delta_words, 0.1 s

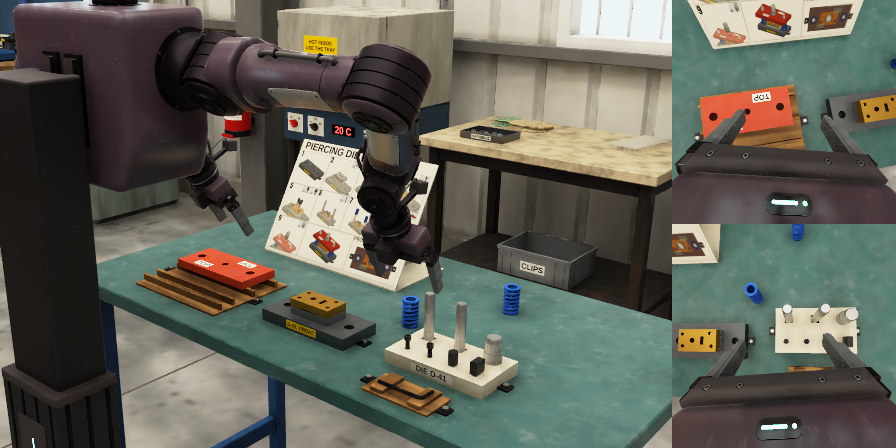R 130 552 1394, 26 88 40, 80 3 -59, 110. L -219 555 1719, 41 86 29, 58 0 -82, 110. Base. Camera 724, 0 31 95, 100 0 0

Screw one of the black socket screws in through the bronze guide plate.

R left 11 down 17 near 6 tipnear 2 ccw 1 L right 0 B500500500
